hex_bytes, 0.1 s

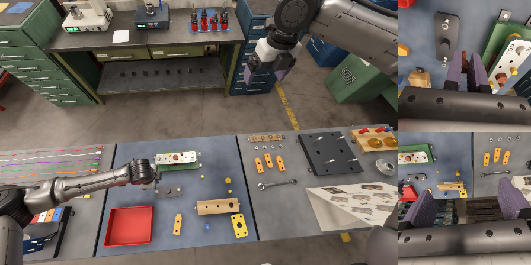R 198 314 358, 0 100 0, 98 0 19, 94. L -206 691 116, 0 100 1, -7 -1 100, 13. Base. Camera 1691, 0 89 46, 100 0 0

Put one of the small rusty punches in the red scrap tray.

80080080080080080000088C6EF803800800800FFF800800800
